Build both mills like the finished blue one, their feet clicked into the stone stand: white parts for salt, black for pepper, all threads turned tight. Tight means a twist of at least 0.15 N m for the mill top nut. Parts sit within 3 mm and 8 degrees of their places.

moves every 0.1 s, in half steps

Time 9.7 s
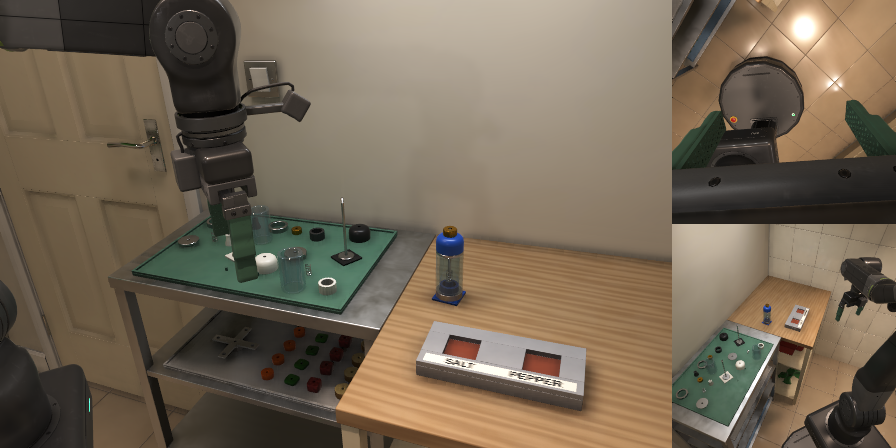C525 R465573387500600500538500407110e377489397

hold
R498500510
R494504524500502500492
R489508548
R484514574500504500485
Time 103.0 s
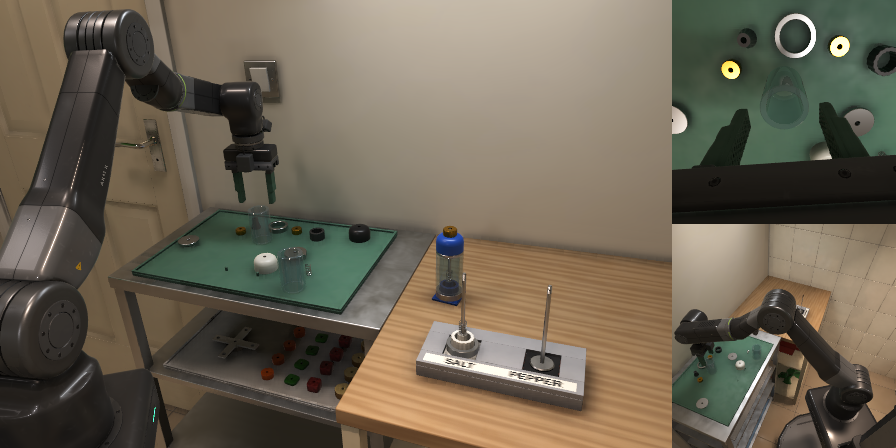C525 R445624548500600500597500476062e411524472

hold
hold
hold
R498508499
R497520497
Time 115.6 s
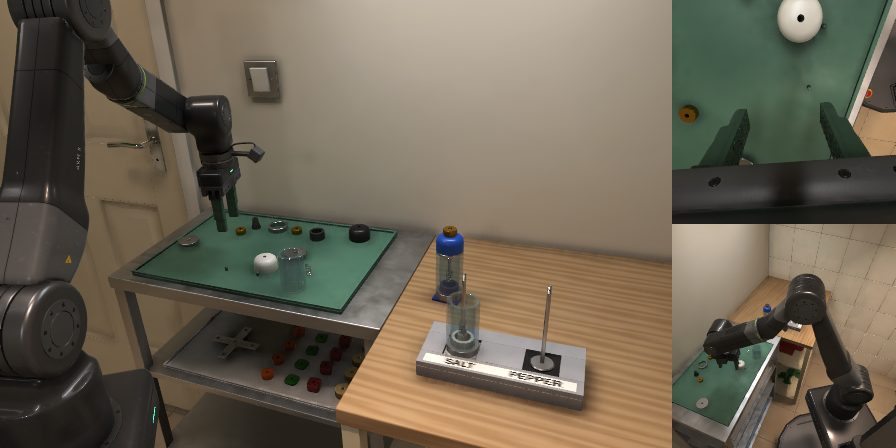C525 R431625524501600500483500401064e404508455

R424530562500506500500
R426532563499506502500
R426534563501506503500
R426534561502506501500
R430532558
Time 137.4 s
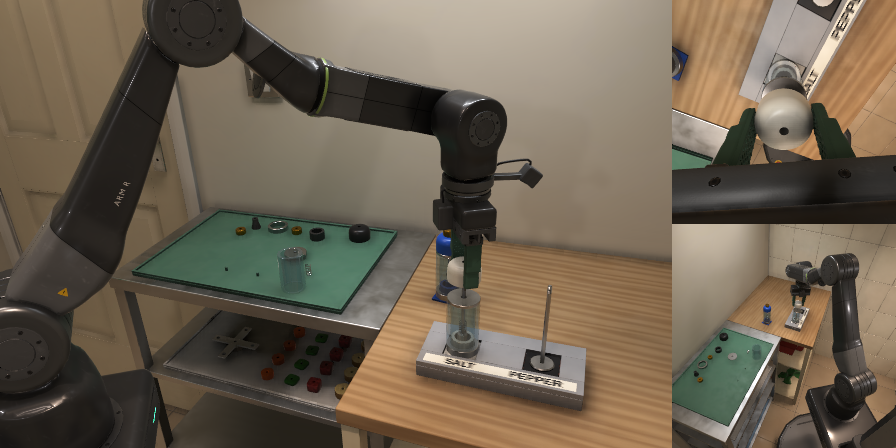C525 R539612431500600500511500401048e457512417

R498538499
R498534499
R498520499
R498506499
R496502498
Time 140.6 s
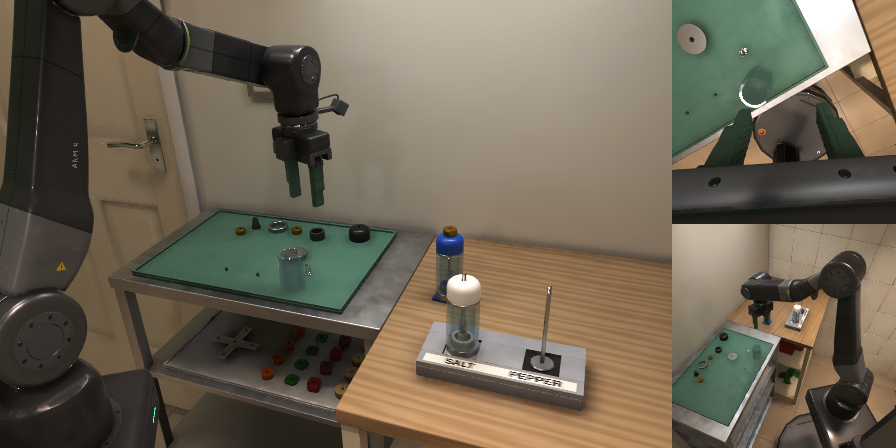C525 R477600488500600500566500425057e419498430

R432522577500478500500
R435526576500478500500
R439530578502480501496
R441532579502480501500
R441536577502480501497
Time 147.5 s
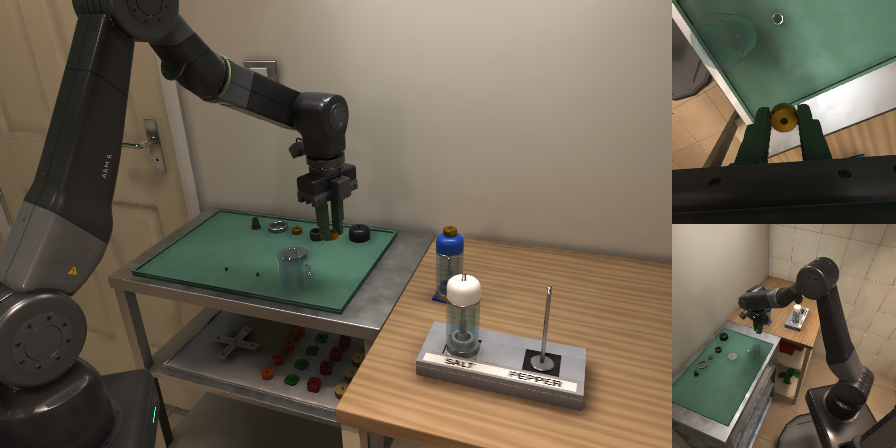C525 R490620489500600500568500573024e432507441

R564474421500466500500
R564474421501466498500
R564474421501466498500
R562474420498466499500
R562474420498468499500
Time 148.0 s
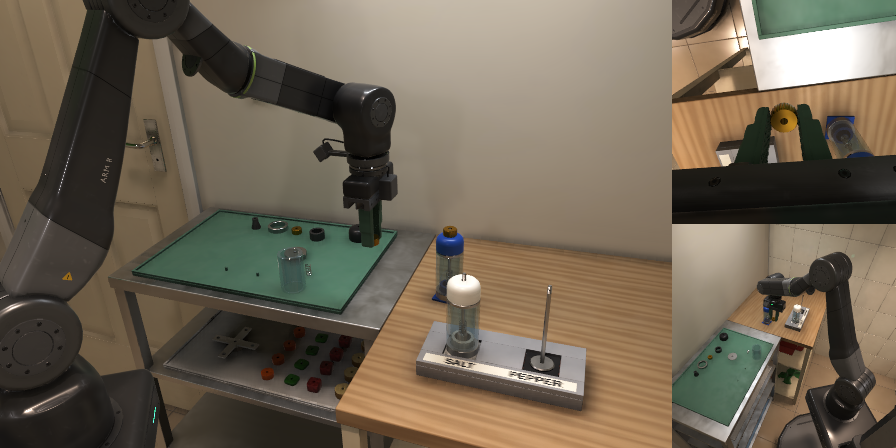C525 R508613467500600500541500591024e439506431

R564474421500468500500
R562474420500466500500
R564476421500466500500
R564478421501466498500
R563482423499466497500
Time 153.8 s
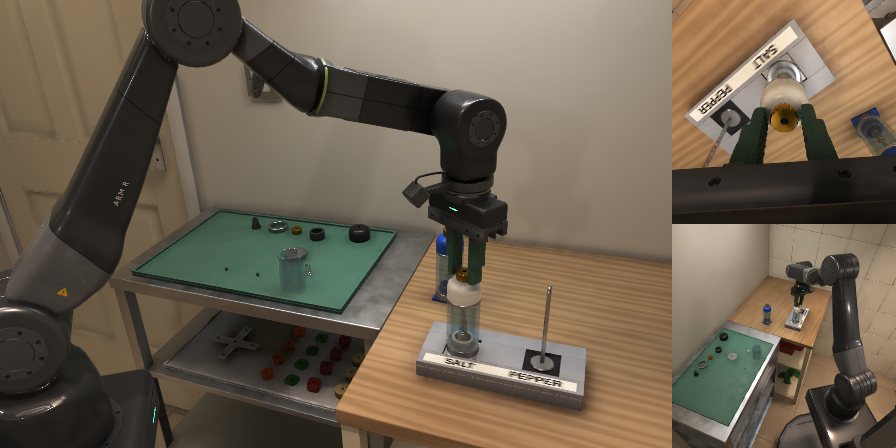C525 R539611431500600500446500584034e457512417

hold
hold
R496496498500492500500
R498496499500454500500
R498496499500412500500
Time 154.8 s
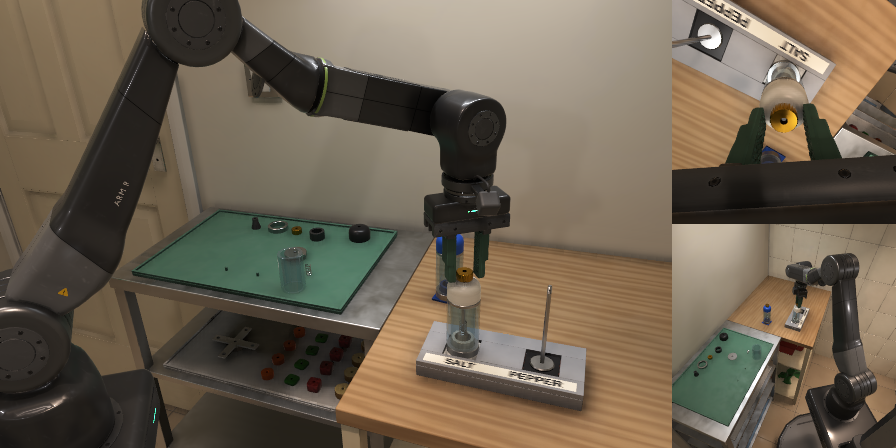C525 R539611431500600499404500472034e456512417

R498498499502392501500
R498498499502392501500
R498498499500390500500
R496496498500390500500
R496496498500392500500
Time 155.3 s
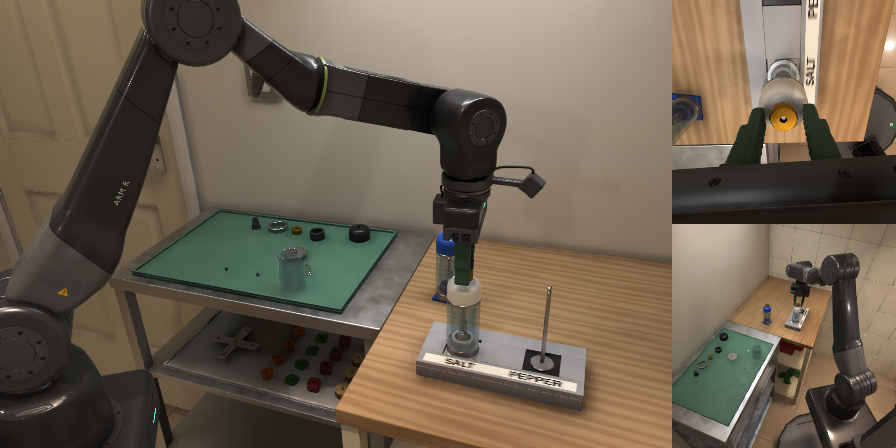C525 R539611431500600500466500406034e456512417

R498498499500392500500
R498498499500390500500
R498498499500390500500
R498496499500392500500
R498496499500392500500
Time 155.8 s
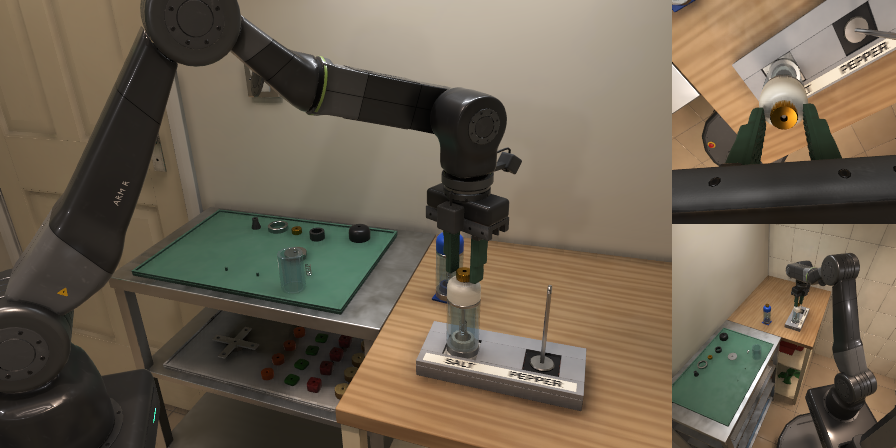C525 R539610431500600500571500430034e456512417

R498498499500390500500
R498498499500390500500
R498496499500392500500
R498496499501392498500
R498498499501390498500
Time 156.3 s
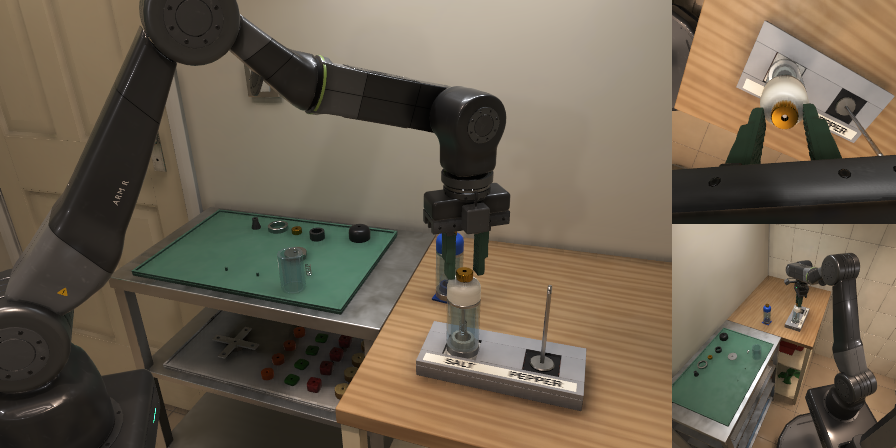C525 R539610431500600500596500527034e456512417

R498498499500390500500
R498498499500392500500
R498498499500392500500
R498496499500398500500
R498496499500438500500
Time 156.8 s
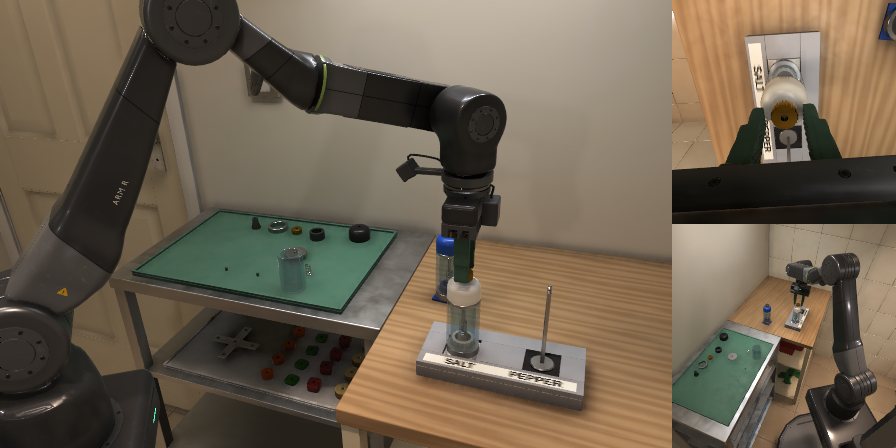C525 R539610431500600500532500595034e456512417

R498498499500478500500
hold
hold
R498500499
R498500499500502500466
R498502499
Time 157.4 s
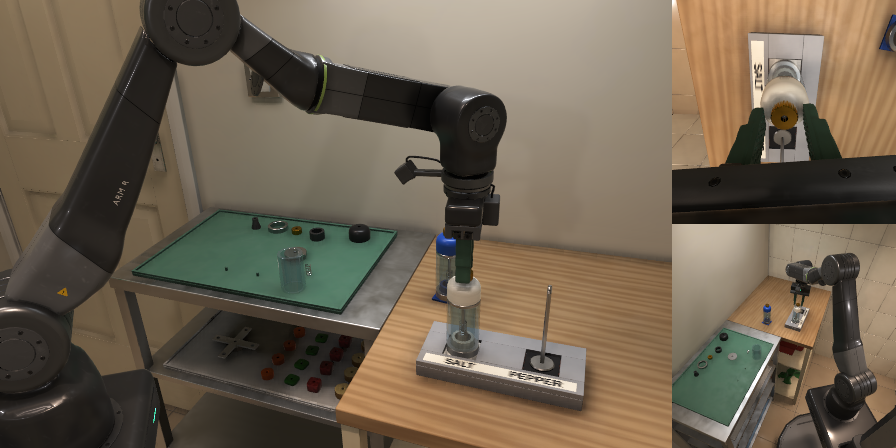C525 R539610431500600500529500596034e456512417

R498502499
R498504499
R498504499501508498500
R498506499500546500500
R498506499500586500500
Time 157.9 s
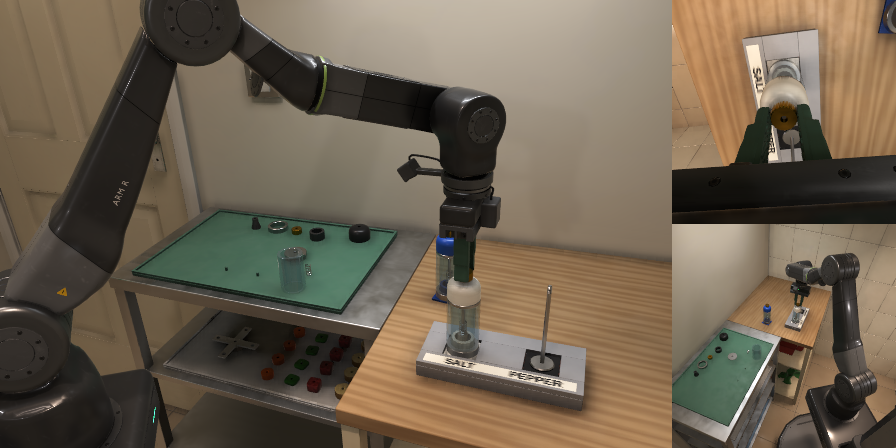C525 R539610431500600500543500590023e456512417

R498506499500606500500
R499506497500610500500
R499506497500610500500
R497506497500610500500
R497506497500612500500
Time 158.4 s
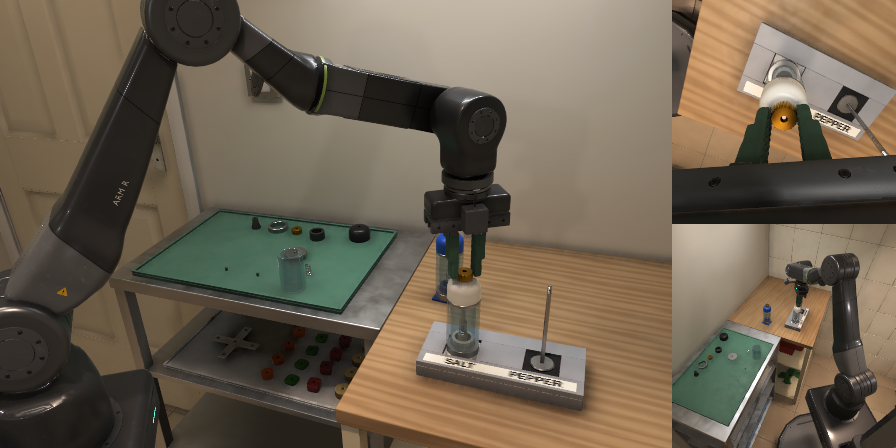C525 R539610431500600500599500511023e456512417

R496506498500612500500
R496506498500610500500
R496506498500610500500
R496506498500610500500
R496506498500610500500
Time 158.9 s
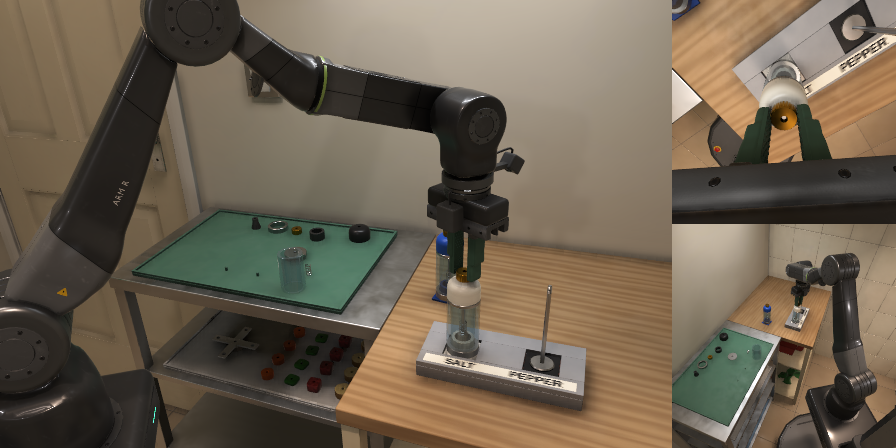C525 R539610431500600500559500420023e456512417

R496506498500610500500
R496506498500610500500
R496506498500612500500
R496506498500612500500
R496506498500610500500
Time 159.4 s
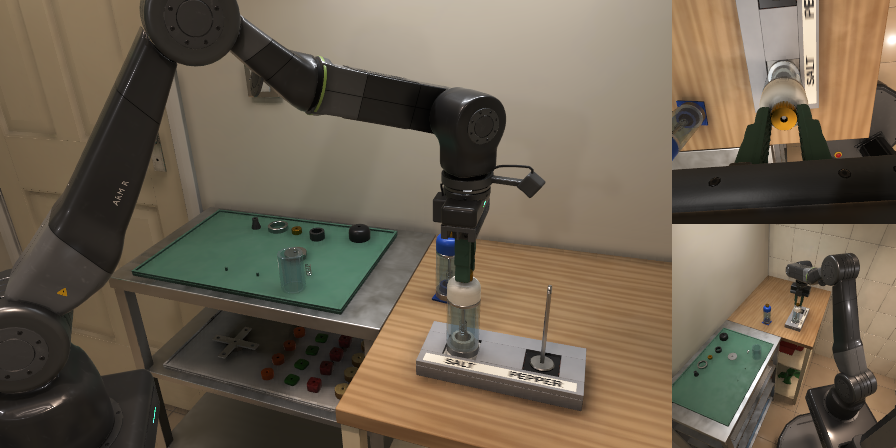C525 R539610431501600500451500413023e456512417

R496506498500610500500
R496506498502610501500
R496506498502610501500
R496506498500610500500
R496506498500612500500
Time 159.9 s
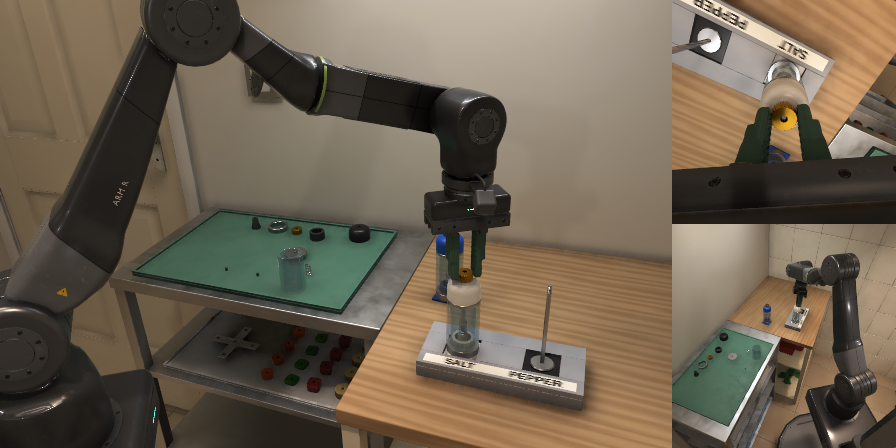C525 R539610431500600500401500488023e456512417

R498506499500612500500
R498506499500610500500
R498506499500610500500
R498506499500602500511
R498506499500564500500
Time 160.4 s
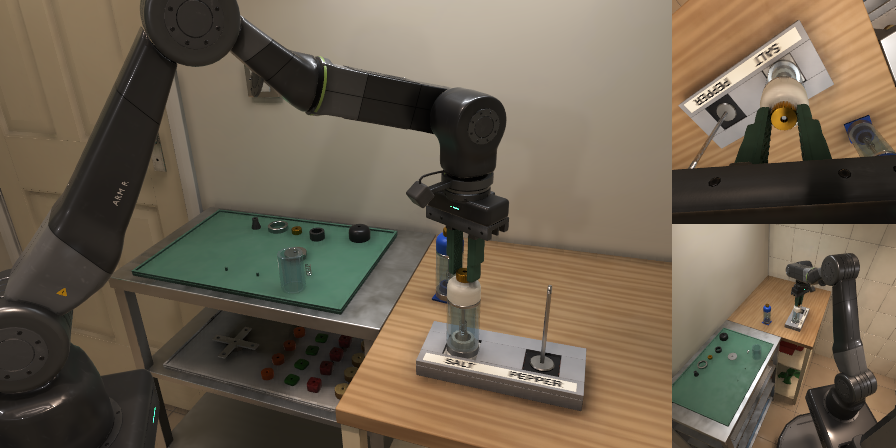C525 R539610431500600500442500581023e456512417

R498506499500524500500
hold
hold
hold
R496498498500492500500
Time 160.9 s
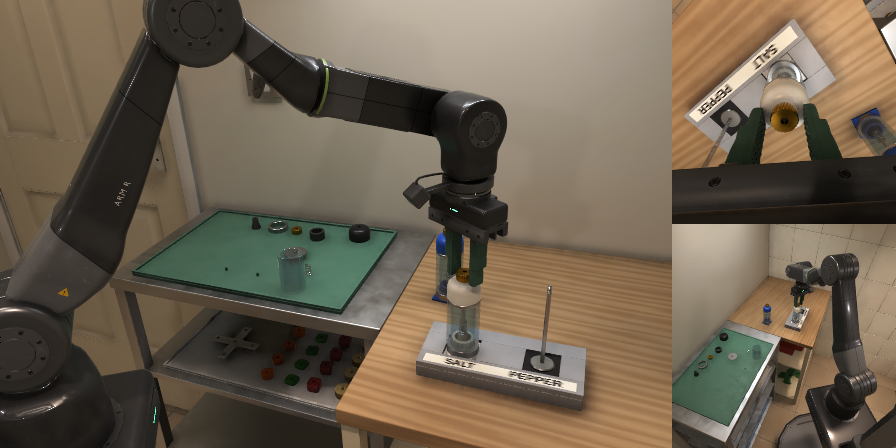C525 R539611431500600500445500584034e457512417

R496496498500454500500
R498498499500412500500
R498498499500394500500
R498498499500392500500
R498496499500392500500
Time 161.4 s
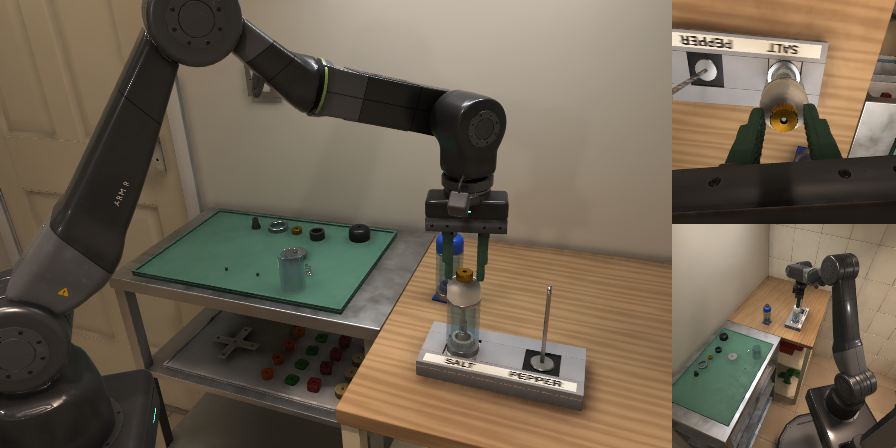C525 R539611431500600500401500514034e457512417

R498496499500390500500
R498498499500390500500
R498498499500392500500
R498498499500392500500
R498498499500390500500
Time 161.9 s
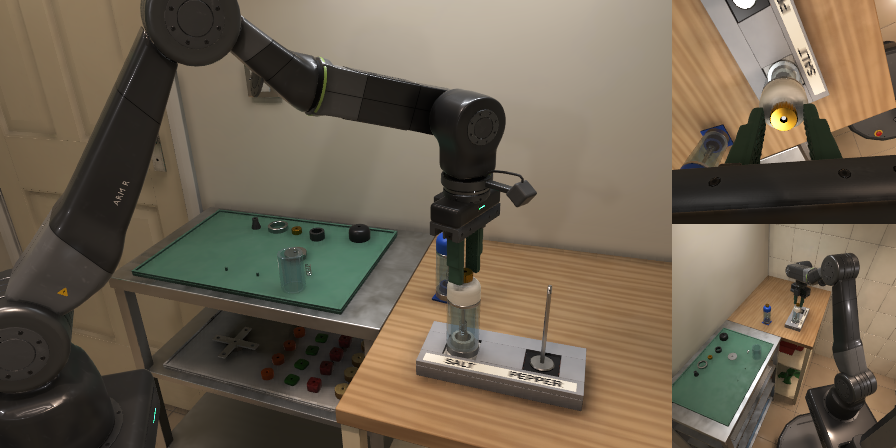C525 R539611431500600500438500421034e456512417

R498498499500390500500
R498498499499392502500
R498498499499392502500
R498498499500392500500
R496496498500390500500
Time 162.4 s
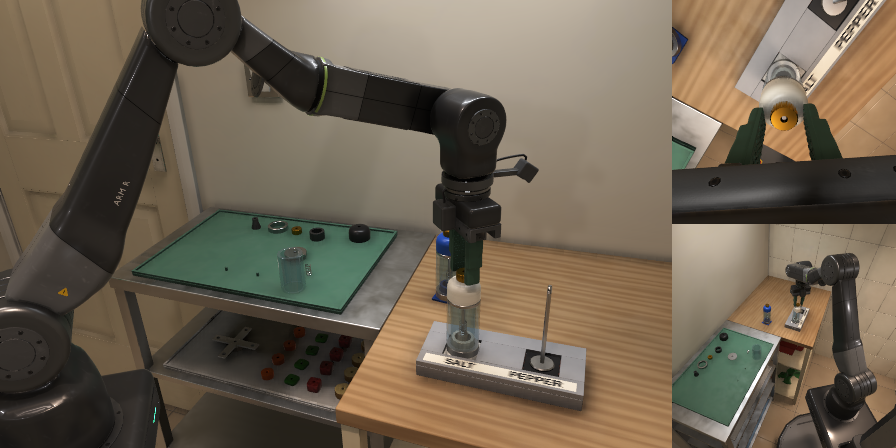C525 R539611431500600500537500407034e456512417

R496496498500390500500
R498498499500392500500
R498498499500392500500
R498498499500390500500
R498498499500390500500
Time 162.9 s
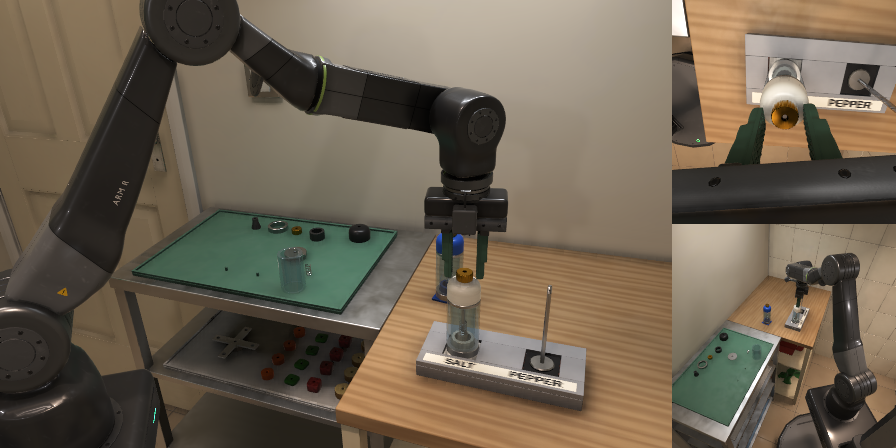C525 R539610431500600500599500486034e456512417

R498498499500392500500
R498498499500392500500
R498496499500392500500
R498496499500390500500
R498498499500390500500
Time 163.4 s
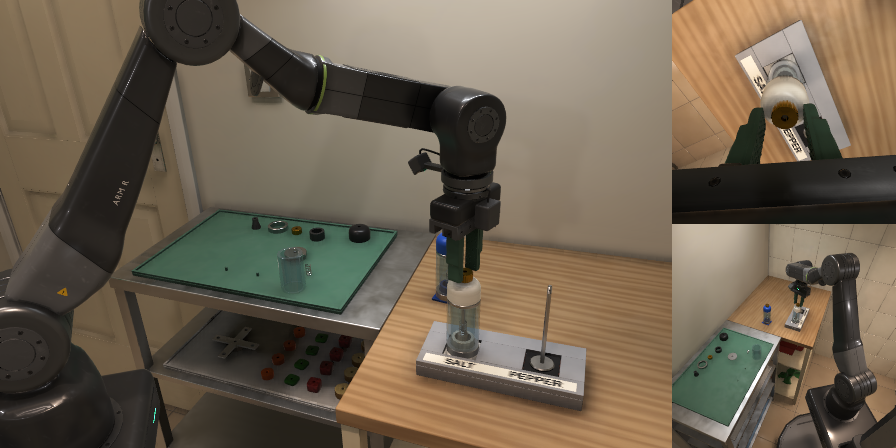C525 R539610431500600500562500578034e456512417

R498498499500398500500
R498498499500438500500
R498498499500480500500
hold
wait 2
R498500499501500498466
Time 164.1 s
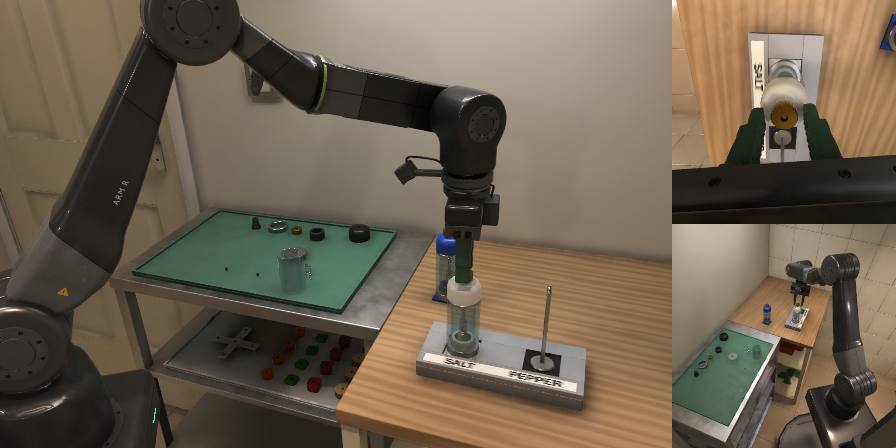C525 R539610431500600500529501596034e456512417

R498502499
R498504499500500500500
R499504497
R499504497500508500500
R499506497500546500500
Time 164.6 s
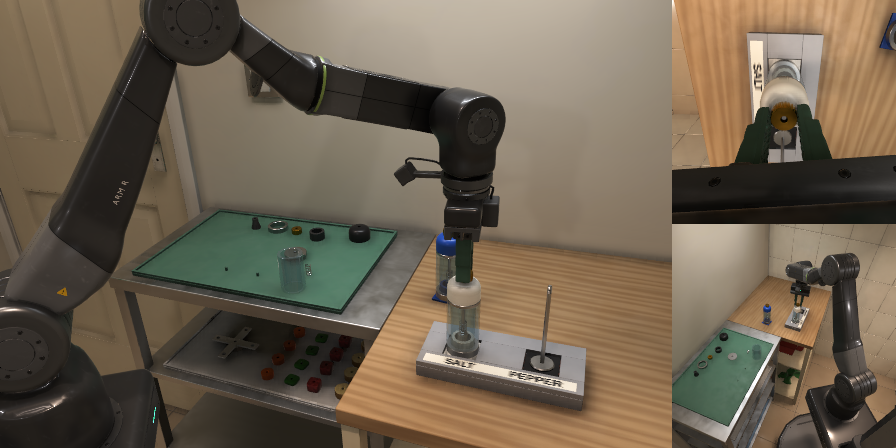C525 R539610431500600500531500595023e456512417

R498506499500586500500
R498506499500606500500
R499506497500610500500
R499506497500610500500
R497506497500612500500
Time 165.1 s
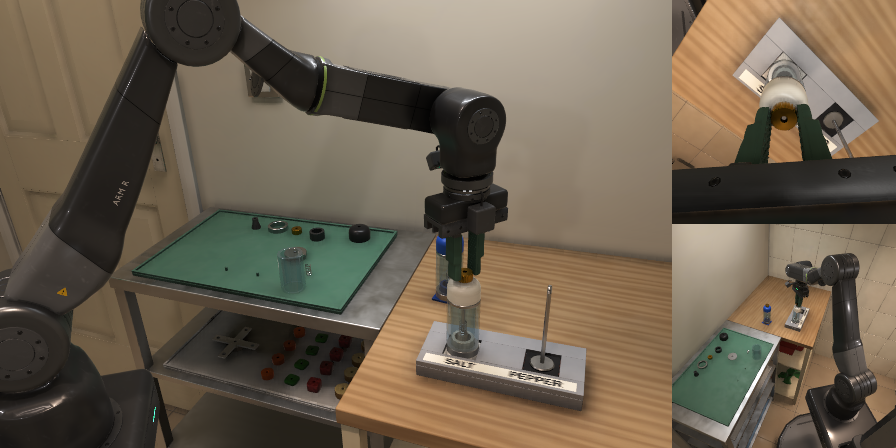C525 R539610431500600500591500541023e456512417

R497506497500612500500
R497506497500610500500
R497506497500610500500
R497506497500610500500
R496506498500610500500
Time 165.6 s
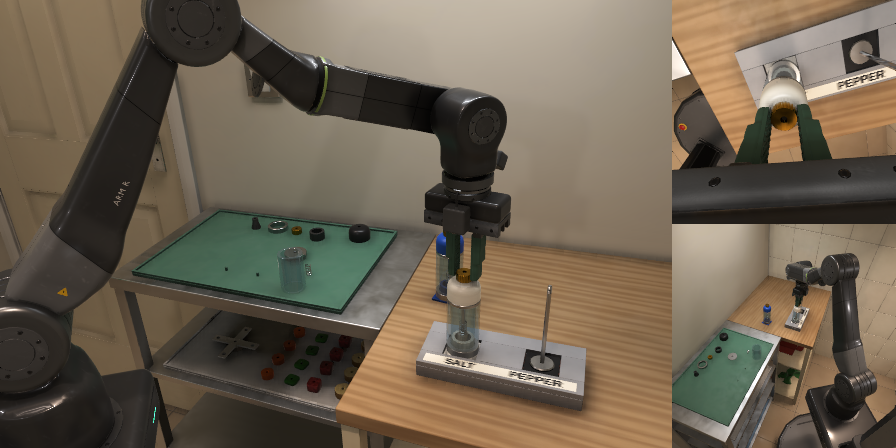C525 R539610431500600500575500434023e456512417

R496506498500612500500
R496506498500612500500
R496506498500610500500
R496506498500610500500
R496506498500610500500
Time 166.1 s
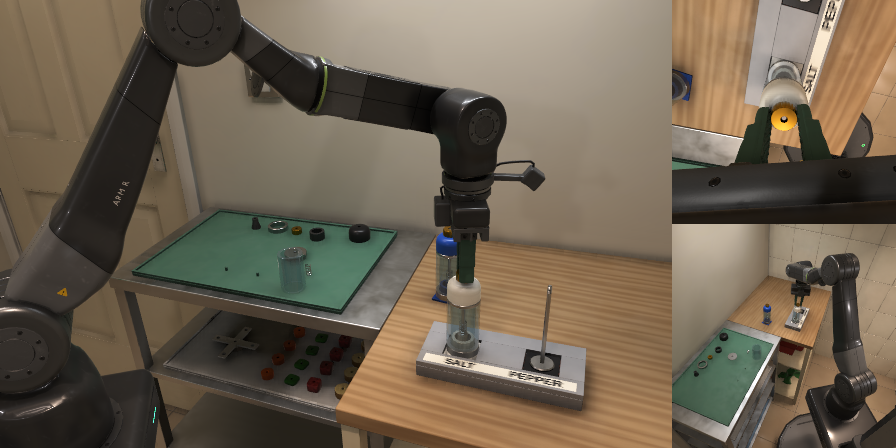C525 R539610431500600500491500400023e456512417

R496506498500610500500
R496506498500612500500
R496506498500612500500
R496506500500610500500
R496506500500610500500
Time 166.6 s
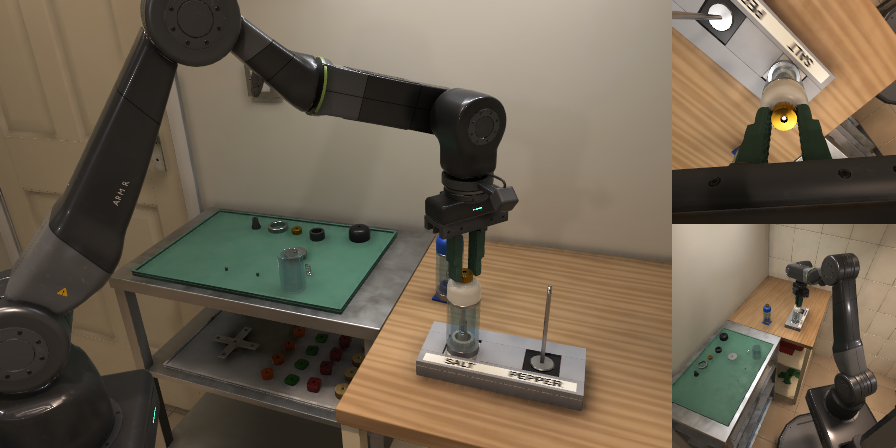C525 R539611430500600499405500468023e456512417

R496506500502610501500
R497506501502610501500
R498506499500610500500
R498506499500610500500
R498506499500604500511
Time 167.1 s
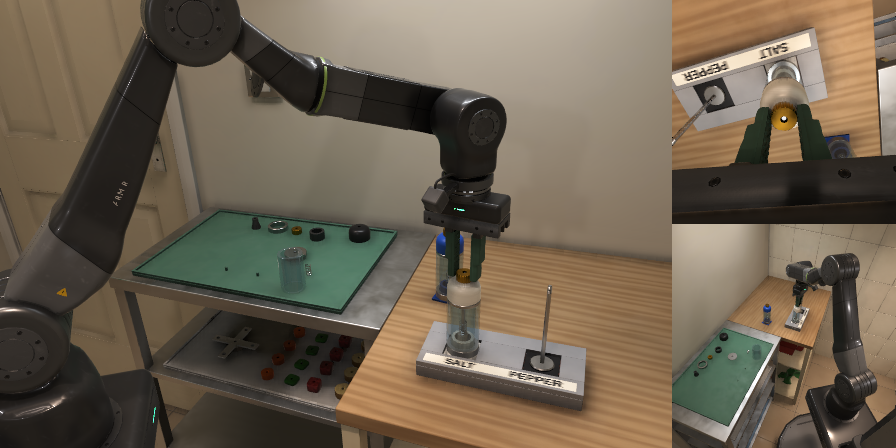C525 R539611431500600500424500565023e457512417

R498506499500566500500
hold
hold
hold
hold
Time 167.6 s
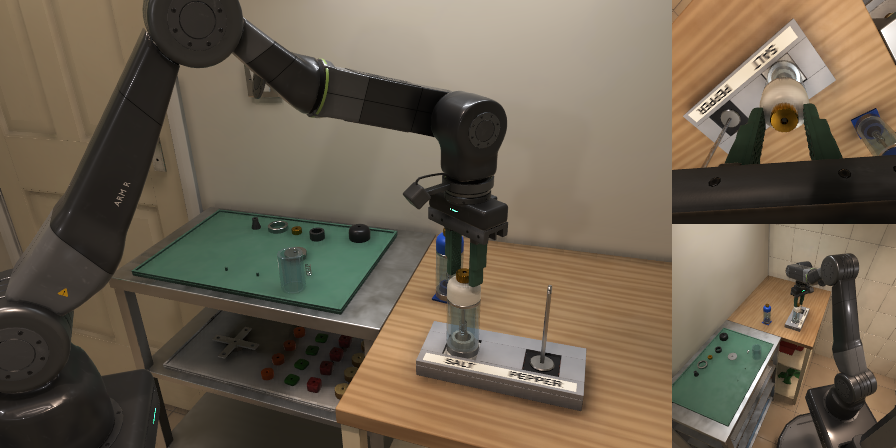C525 R539612431500600500446500584034e457512417

R496498498500494500500
R496498498500454500500
R498498499500412500500
R498496499500394500500
R498496499500392500500
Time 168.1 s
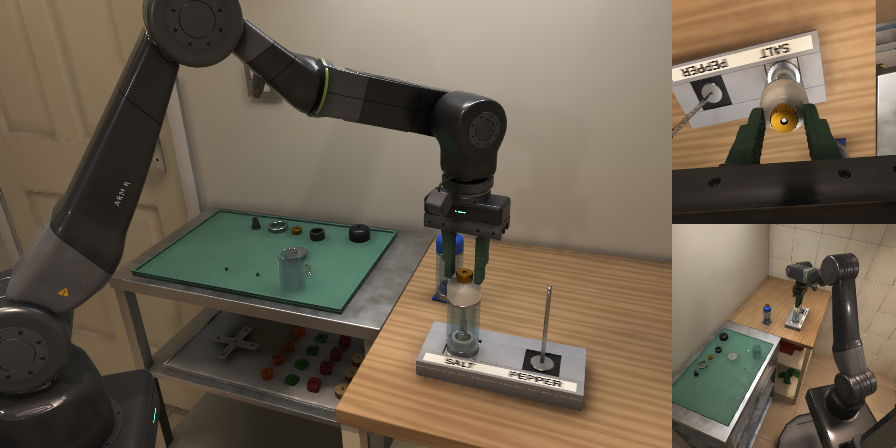C525 R539611430500600500410500543034e457512417

R498498499500392500500
R498498499500390500500
R498498499500390500500
R498496499502392501500
R498496499502392501500
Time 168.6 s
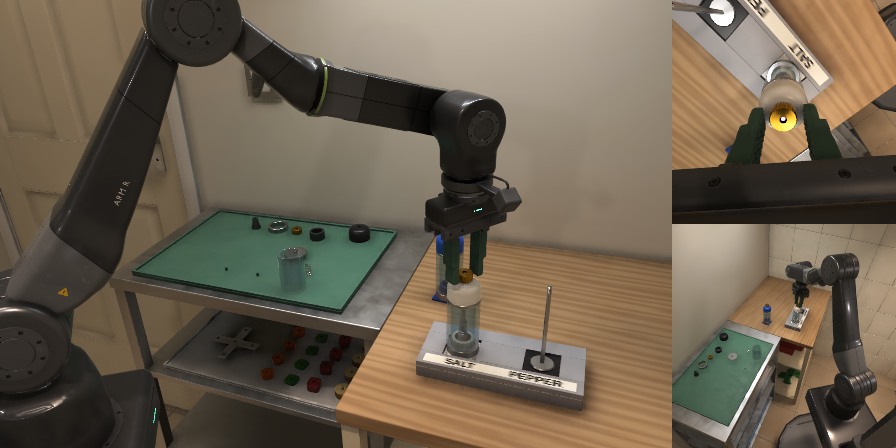C525 R539611431500600500417500444034e456512417

R498498499500390500500
R498498499500390500500
R498498499500392500500
R498498499500392500500
R498498499500392500500
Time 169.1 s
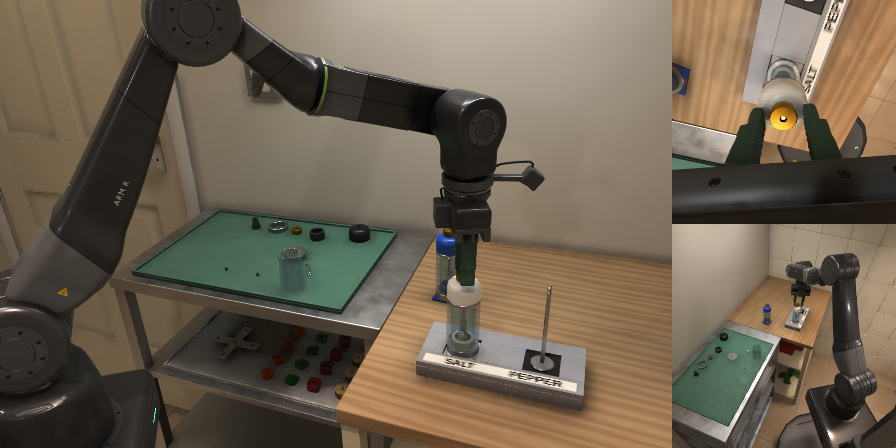C525 R539611431500600500496500400034e456512417

R498496499500390500500
R498496499500390500500
R498498499500392500500
R498498499500392500500
R498498499500390500500
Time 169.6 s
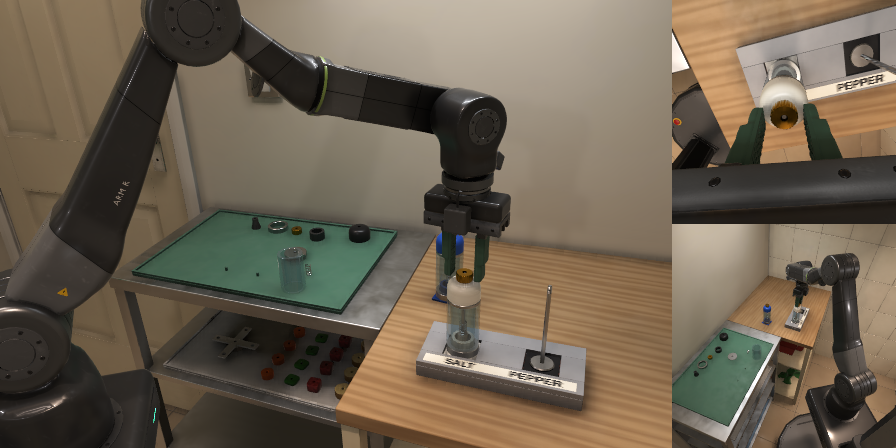C525 R539610431500600500589500455034e456512417

R498496499500390500500
R498496499500392500500
R498498499500392500500
R498498499500392500500
R498498499500390500500
